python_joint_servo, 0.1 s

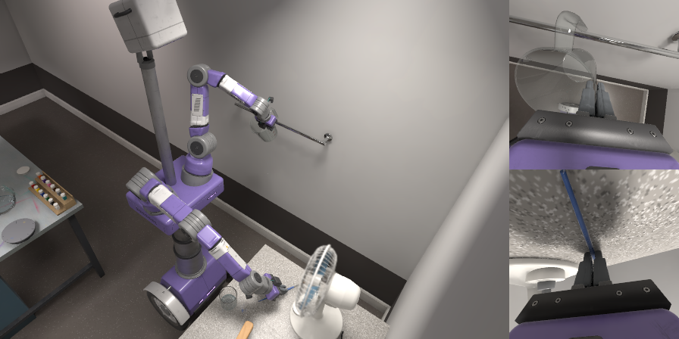R joints 2 82 -8 45 -138 -42 83, 682 -48 19, 31 59 -74, -88 47 0, 7. L joints 16 -19 -10 128 -61 64 -88, 209 481 344, -7 54 -84, 100 4 -5, 7. Torso joints 361. Camera 1015 -709 1378, -44 59 -68, 79 62 2
right.servo_j([0.044, 1.424, -0.142, 0.787, -2.414, -0.739, 1.451])
right.gripper.move(0.007)
left.servo_j([0.274, -0.337, -0.172, 2.235, -1.063, 1.115, -1.532])
left.gripper.move(0.007)
torso.move(0.361)

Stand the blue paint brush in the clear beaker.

right.servo_j([0.043, 1.426, -0.145, 0.783, -2.415, -0.741, 1.455])
right.gripper.move(0.000)
left.servo_j([0.273, -0.336, -0.169, 2.234, -1.064, 1.119, -1.531])
left.gripper.move(0.000)
